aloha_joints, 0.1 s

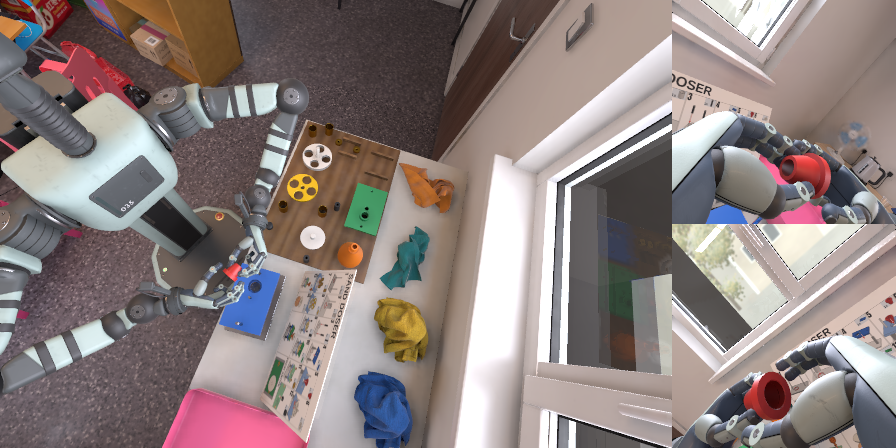R joints 104 49 39 132 -45 20 -19, 444 -10 1074, 3 100 1, 100 -3 -1, 58, tips 13 4 105, 20 75 106, 5 75 105, -8 34 56. L joints 104 51 40 131 -41 16 -17, 446 15 1072, 0 -100 0, -100 0 0, 20, tips 13 -22 104, 20 -55 105, 5 -54 105, -8 -37 46. Torso joints 729. Base. Camera 677 -5 1829, -14 33 -93, 79 60 10
[1.819, 0.888, 0.704, 2.284, -0.722, 0.288, -0.300, 0.25, 0.013, -0.022, 0.104, 0.020, -0.055, 0.105, 0.005, -0.054, 0.105, -0.008, -0.037, 0.046, 1.814, 0.856, 0.687, 2.307, -0.779, 0.351, -0.328, 0.72, 0.013, 0.004, 0.105, 0.020, 0.075, 0.106, 0.005, 0.075, 0.105, -0.008, 0.034, 0.056, 0.729, 0.000, 0.000, 0.000]

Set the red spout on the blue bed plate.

[1.819, 0.888, 0.704, 2.284, -0.721, 0.287, -0.300, 0.06, 0.015, -0.039, 0.099, 0.019, -0.046, 0.102, 0.005, -0.047, 0.102, -0.008, -0.037, 0.046, 1.814, 0.857, 0.687, 2.306, -0.778, 0.350, -0.327, 0.70, 0.013, 0.005, 0.105, 0.020, 0.075, 0.106, 0.005, 0.073, 0.105, -0.008, 0.034, 0.056, 0.729, 0.000, 0.000, 0.000]
